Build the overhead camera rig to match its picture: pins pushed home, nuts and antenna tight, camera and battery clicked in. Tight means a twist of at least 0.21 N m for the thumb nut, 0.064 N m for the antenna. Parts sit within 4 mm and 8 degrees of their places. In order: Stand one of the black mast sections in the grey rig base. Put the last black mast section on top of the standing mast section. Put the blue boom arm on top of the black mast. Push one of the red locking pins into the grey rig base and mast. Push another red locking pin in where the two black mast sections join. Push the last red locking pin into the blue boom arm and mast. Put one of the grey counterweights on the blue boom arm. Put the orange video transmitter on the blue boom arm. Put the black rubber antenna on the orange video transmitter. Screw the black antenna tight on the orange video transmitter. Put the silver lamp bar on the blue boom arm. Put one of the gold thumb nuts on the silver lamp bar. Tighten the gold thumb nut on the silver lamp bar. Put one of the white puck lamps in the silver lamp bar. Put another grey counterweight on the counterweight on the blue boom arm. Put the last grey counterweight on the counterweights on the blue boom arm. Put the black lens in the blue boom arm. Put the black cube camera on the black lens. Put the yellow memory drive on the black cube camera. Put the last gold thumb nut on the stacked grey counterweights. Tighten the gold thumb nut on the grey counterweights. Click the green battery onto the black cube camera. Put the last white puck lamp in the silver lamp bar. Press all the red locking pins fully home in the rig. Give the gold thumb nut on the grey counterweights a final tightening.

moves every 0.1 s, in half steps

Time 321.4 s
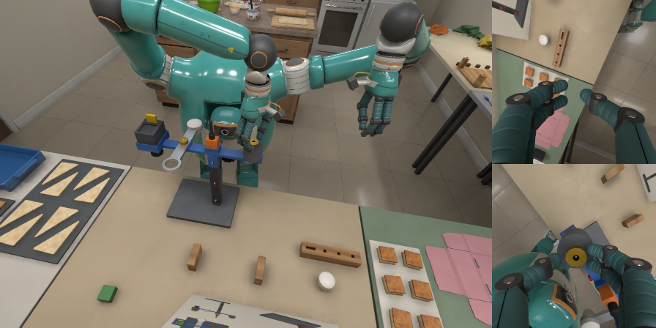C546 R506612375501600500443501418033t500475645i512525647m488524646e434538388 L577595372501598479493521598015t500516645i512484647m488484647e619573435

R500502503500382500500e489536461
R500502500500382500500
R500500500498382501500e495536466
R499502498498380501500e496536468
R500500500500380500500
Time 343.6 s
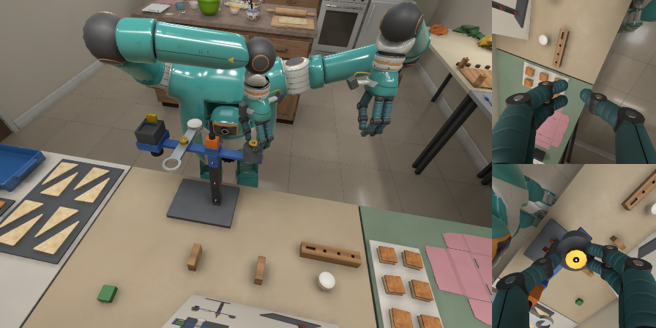C546 R506613375502600500565499424033t500475646i512525647m488525647e430551376 L577595372501598479493521598015t500516645i512484647m488484647e619573436

R500500500498382501500
R499500498498382501500e502534479
R500500497498382501500
R502500499498382501500e505524486
R500502500500384500500e503522488
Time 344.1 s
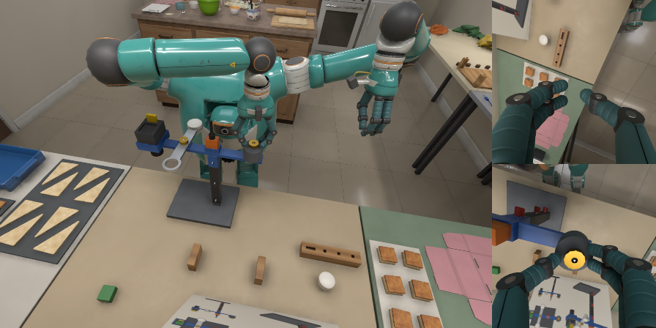C546 R506613374501600500597499524033t500475646i512525647m488525647e431560370 L577595372501598479493521598015t500516645i512484647m488484647e619573436

R502500499499386498500
R502500499497384500500e506528485
R502502499498382501500
R501500502498380501500
R501500502497382500500e509528488
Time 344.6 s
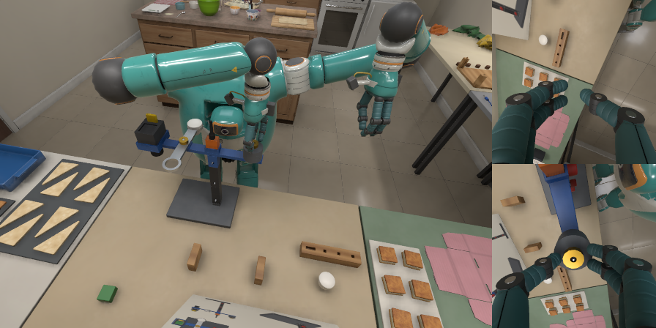C546 R506613374501600501525499597033t500475646i512525647m488525647e432568366 L577595372501598479493521598015t500516645i512484647m488484647e619573435

R501500502497382500500
R501500502497382500500
R502500499497382500500e508520494
R502500499498380501500t500506500i500495500m500494500e506510498
R501500502498380501500
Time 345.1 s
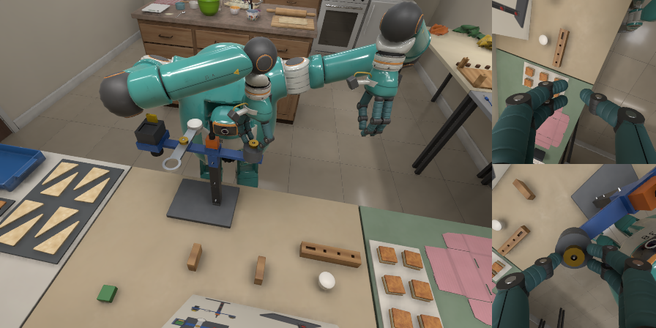C546 R506613374501600500425501566031t500476646i512524647m488524647e434574364 L577595372501598479493521598015t500516645i512484647m488484647e619573436

R501502502497404500500t500506500i500495500m500494500
R501500502499450498500t500506500i500495500m500494500
R500498500500486500500t500506500i500499500m500494500
Rt500501500m500494500
Rt500500499i500500499m500494499
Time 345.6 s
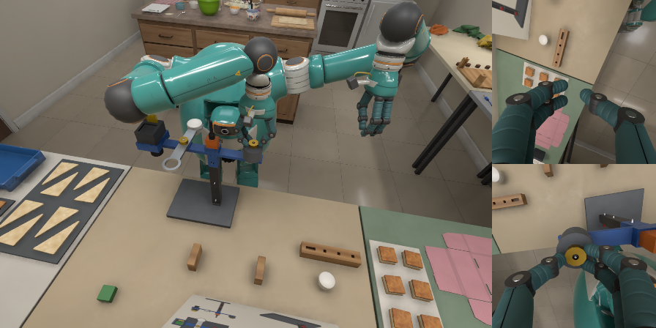C546 R506613375501600500404501527020t500481647i512521647m488516648e436577363 L577595372501598479493521598015t500516645i512484647m488484647e619573436

Rt500509496i500492497m500494497
Rt500518493i500487496m500490496
R500500500500522500500i500489497m500491496e490470507
R502500499500568500500t500517493i500487496m500489495e485452514
R500500497502604499500t500517493i500486496m500488495
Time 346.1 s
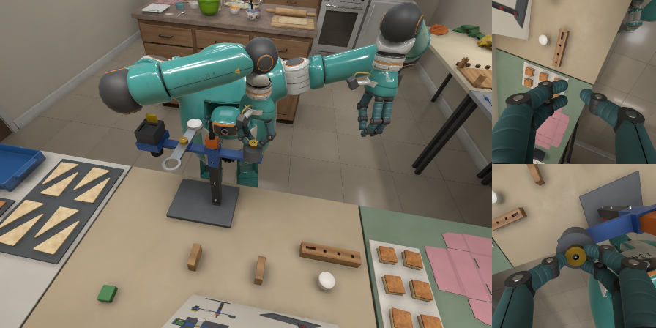C546 R507613374501600500418501557017t500484646i512520646m488515646e434572365 L577595372501598479493521598015t500516645i512484647m488484647e619573435

R500500497503616500500e491466514
R499500496503618500500t500519492i500485495m500487495
R499500496503618500500t500521490i500483494m500485494
R498500497502618499500t500522490i500482494e492470513
R499500498500618500500
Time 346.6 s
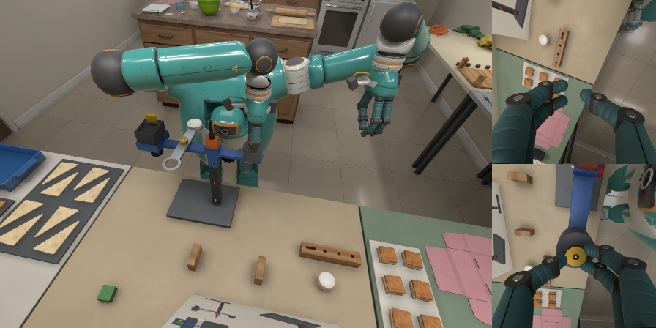C546 R506613373502600500513500599016t500484645i512520646m488514646e432564368 L577595372501598479493521598015t500516645i512484647m488484647e619573435

R499500498502618499500m500484494
R499500498502616499500
R497500500503614500500
R497500500503616500500e496470518
R497500500503618500500
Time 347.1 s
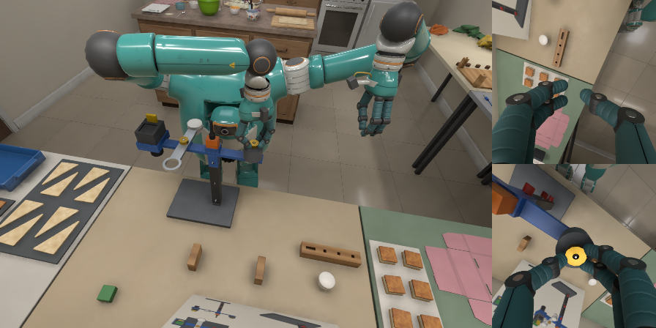C546 R506613373501600501594498535016t500484645i512519647m488514647e431557372 L577595372501598479493521598015t500516645i512484647m488484647e619573436

R496500501500620500500t500517493i500486495m500488495e498464524
R497500502500618500500t500516494i500487496m500489496
R498500504502620499500m500491497e499462528
R500500503502620499500t500517492i500484494
R500498503503620500500t500519491i500481493m500494497e507462532
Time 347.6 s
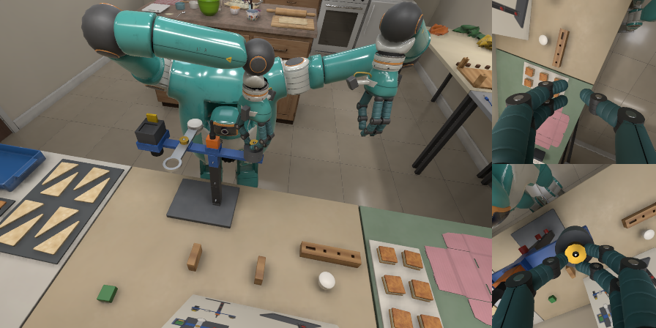C546 R505614374501600500574499433013t500485645i512521647m488509645e430547379 L577595372501598479493521598015t500516645i512484647m488484647e619573435

R501498502502608499500t500521490i500479492m500493497
R502500499497454500500
R504498499497412500500t500518491i500481492m500494497
R506500498500448500500t500518492i500479492m500495498
hold
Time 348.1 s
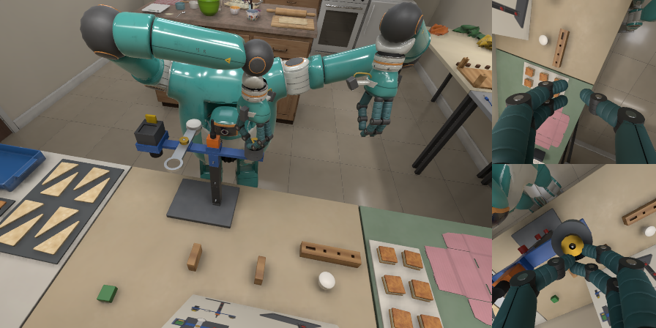C546 R504614373501600500579499439000t500494642i512515645m488501641e430548378 L577595372501598479493521598015t500516645i512484647m488484647e619573435

Rt500514493i500484495
Rt500514493i500485495m500496499
R505498506t500511494i500487495m500498499
R505496506t500499499i500495498m500508502
R505494506t500485502i500505500m500517504
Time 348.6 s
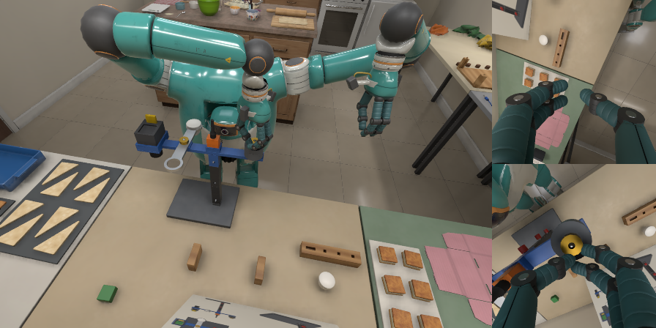C546 R504613373501600500579499439001t500492643i512516646m488505643e430548378 L577595372501598479493521598015t500516645i512484647m488484647e619573435

Rt500481503i500509501m500521505
Rt500481503i500510501m500517503
Rt500486501
Rt500496500i500503500
Rt500501500i500501500
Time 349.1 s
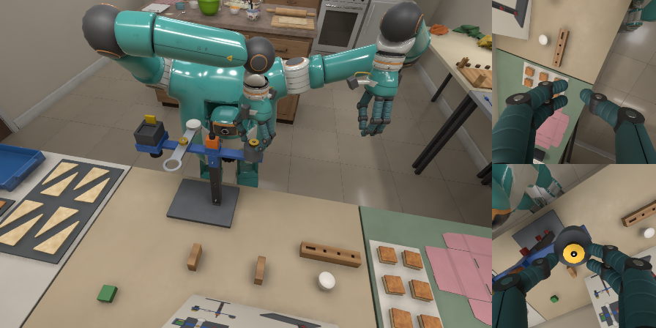C546 R505613374501600500580499440036t500472645i512525647m488524647e430547379 L577595372501598479493521598015t500516645i512484647m488484647e619573436

Ri500499500
Rt500502500
hold
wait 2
R501500502500456500500e498508494
R501502504498410501500
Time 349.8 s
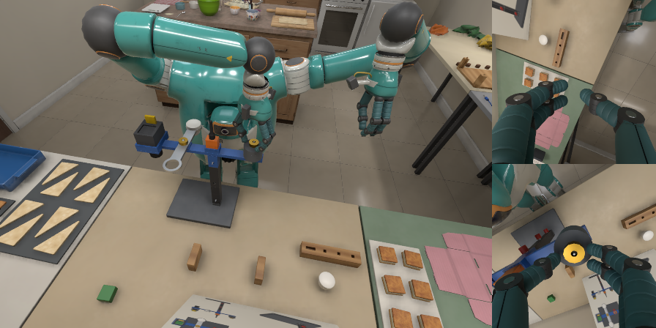C546 R505613374501600500587499450034t500474645i512524647m488525647e430548378 L577595372501598479493521598015t500516645i512484647m488484647e619573436

R501502504497392500500e498530477
R501502502498390501500
R502500503498392501500e502530479
R504500505498392501500t500504500i500495500m500496500
R502502503498392501500t500505500m500495500e501530482
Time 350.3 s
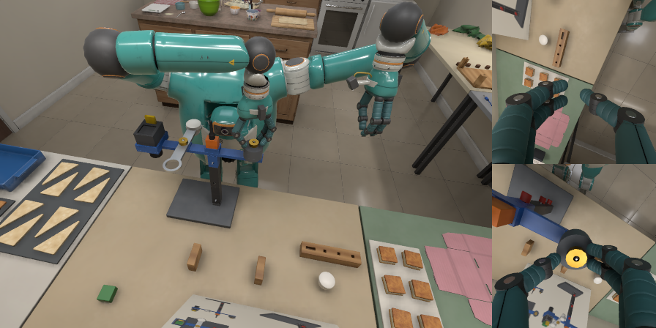C546 R505613375501600499588499547032t500475645i512524647m488524647e430557372 L577595372501598479493521598015t500516645i512484647m488484647e619573435

R502502499500400500500t500505500i500494500m500495500
R500500500500436500500t500505500i500494500m500495500
Rt500505500i500494500m500495500
Rt500501500i500497500m500495500
R500500500500500500500t500504498i500496498m500497499
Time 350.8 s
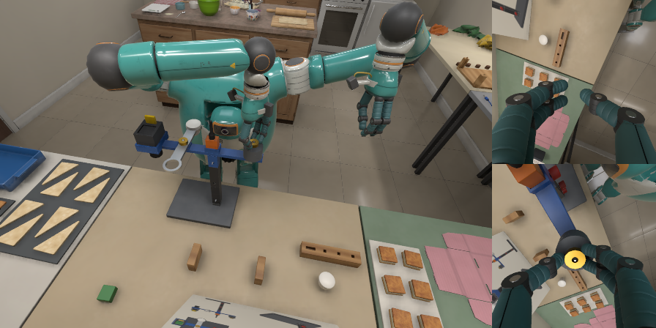C546 R506613375502600500556499583021t500480646i512517647m488518647e431561369 L577595372501598479493521598015t500516645i512484647m488484647e619573436

Rt500512495i500490496m500492497
Rt500521491i500485494m500487494
Rt500522490i500484493m500485493
Rt500521491m500485494
R500498500500524500500i500484493
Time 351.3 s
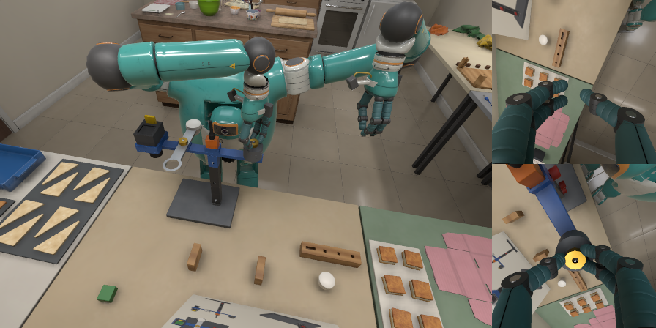C546 R505614375502600500558499581018t500482645i512516646m488517646e431561369 L577595372501598479493521598015t500516645i512484647m488484647e619573435

R500498500500570500500i500484494e498474514
R500498500502602499500m500484494
R502498499502610499500i500488495e500464523
R501498502502612499500i500491496m500481493
R503498500502614499500
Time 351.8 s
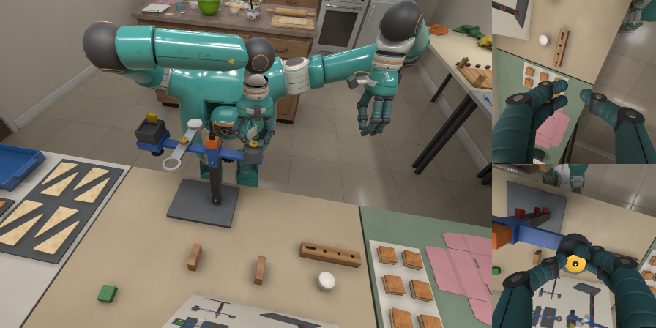C546 R505613375502600499600498502012t500484644i512507643m488520647e430553374 L577595372501598479493521598015t500516645i512484647m488484647e619573436

R502500499502598499500t500519491i500496499m500478491e504470522
R500500497502566499500i500500501m500476491
R499500496500546500500i500502502m500475490
R498500494501540502500t500515494i500495498m500476491
R495500494501538502500
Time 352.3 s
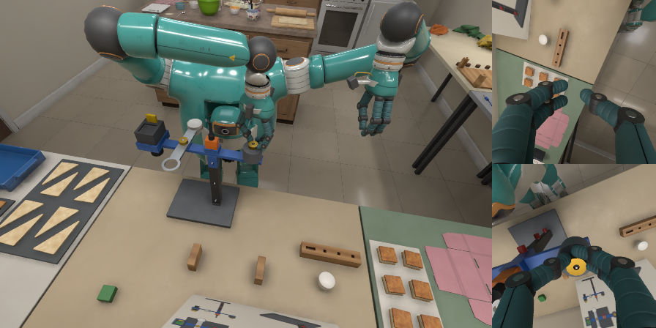C546 R506613376502600500586498450008t500488643i512503643m488521647e431548378 L578595372501598479493521598015t500516645i512484647m488484647e619573435

R495500494500538500500
R499500498500494500500t500513494m500475490
hold
Rt500514494i500498499m500474489
hold
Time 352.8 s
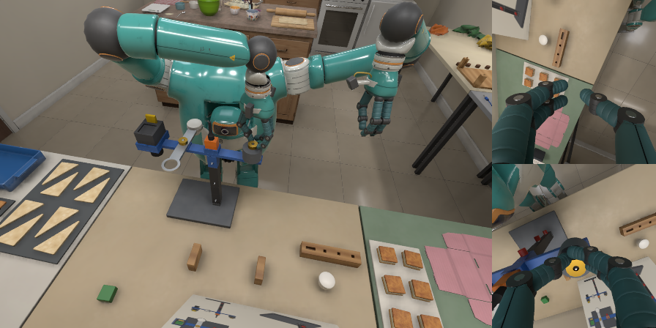C546 R507613376502600500586498449005t500488644i512499641m488520647e431548378 L577595372501598479493521598015t500516645i512484647m488484647e619573435

hold
hold
R496502495501528502500e500488510
R496502495501558502500
R495502496501570502500
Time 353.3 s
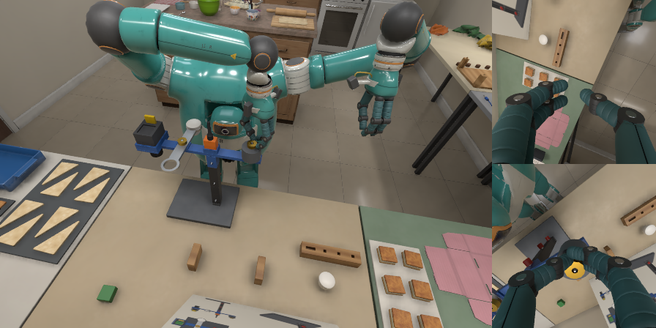C546 R508613376503600500569498428000t500491643i512499641m488517646e432546380 L578595372501598479493521598015t500516645i512484647m488484647e619573436

R491502494501566502500t500515493i500498500m500480493
R488504497501542502500m500480493
hold
Ri500495498
Rt500509495
R483506500
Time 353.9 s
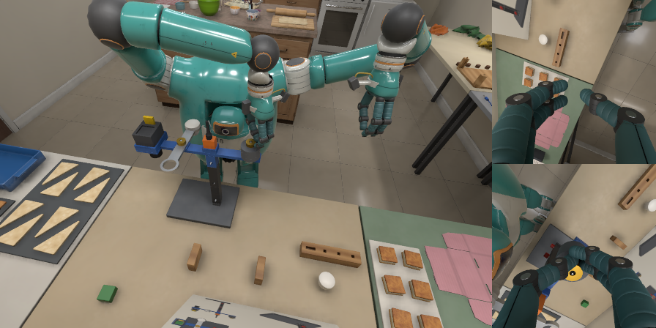C546 R508612376503600500550498413000t500497641i512502642m488514646e432544382 L578595372501598479493521598015t500516645i512484647m488484647e619573435

R483506500501504504500t500508495
R483506500502518503500e500492507
R483506500502534503500e496484515
R483506500502542503500
R481508502502542503500
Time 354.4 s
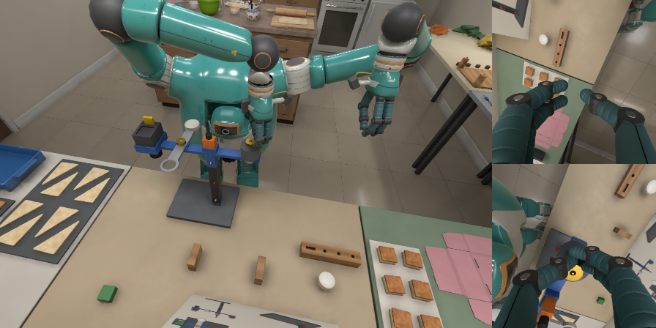C546 R509612375504600500527499404000t500496641i512502642m488514646e433541384 L578595372501598479493521598015t500516645i512484647m488484647e619573436

R482508503502526503500t500510494i500493497m500481493
R481508504501510504500
Rt500511494
Ri500493498
Ri500494498m500482493
R482508503t500503497i500501500m500488495
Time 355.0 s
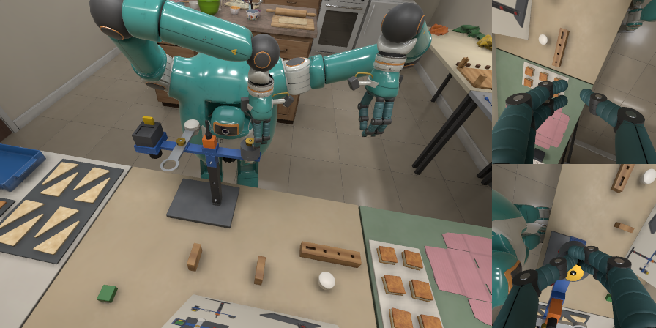C546 R509612375504600499520499402000t500496642i512501642m488514646e433540385 L578595372501598479493521598015t500516645i512484647m488484647e619573436

R482506503t500490502i500514503m500501499
R482504503t500481503i500516503m500509500
R482500503t500479504i500517504m500510501
R486496501t500481503i500514502m500509500
R496492501t500491501
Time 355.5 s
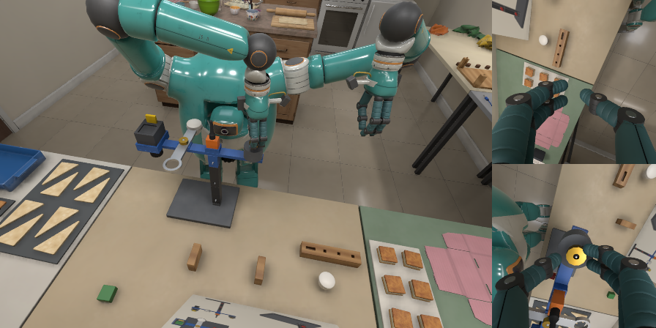C546 R506612376502600500519499402033t500473646i512521646m488525647e432540385 L577595372501598479493521598015t500516645i512484647m488484647e619573435

R502494499t500498500i500506500m500501500
Rt500502500i500503500m500499500
Ri500501500
Rt500502500
hold
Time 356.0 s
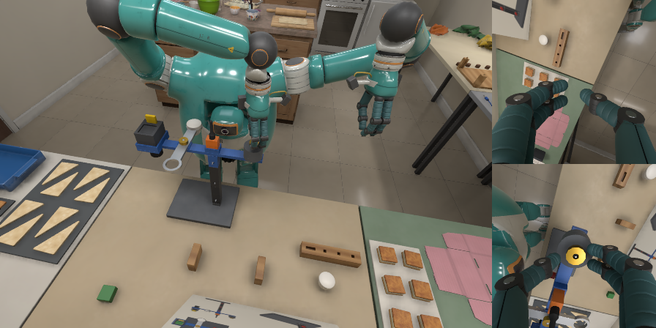C546 R506611376502600500520500402034t500474646i512525646m488525647e433540385 L577595372501598479493521598015t500516645i512484647m488484647e619573436

hold
hold
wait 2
R497474500t500493500i500507500m500506500
R490448493t500491500i500509500m500509500
R466448475500502500500
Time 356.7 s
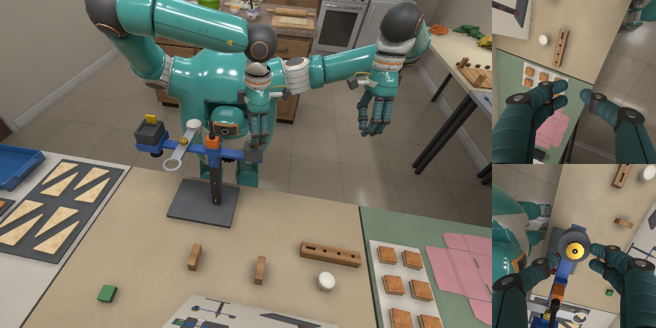C546 R505605375502600500520500402043t500469646i512530646m488529647e431539386 L577595372501598479493521598015t500516645i512484647m488484647e619573436

R439466458500504500500e447498502
R415482439500506500500t500498500e430504500
R401494427500508500500e424514495
R394502422501508502500e423524490
R395504423501506502500e428526494
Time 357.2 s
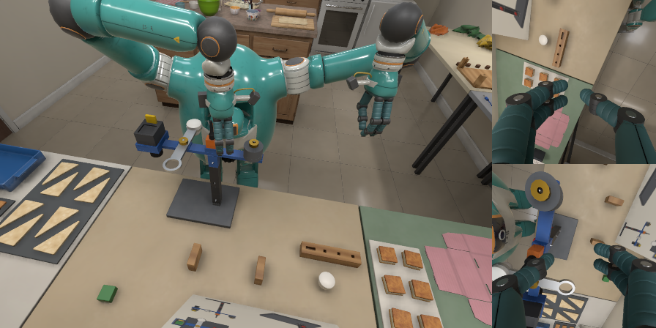C546 R483601359502600500514500401052t500465646i512534646m488534647e413542385 L577595372501598479493521598015t500516645i512484647m488484647e619573435

R397512425501508502500e433526497
R397522425498508501500
R401540427498508501500
R405550429498508501500
R410564433500508503500e458538491
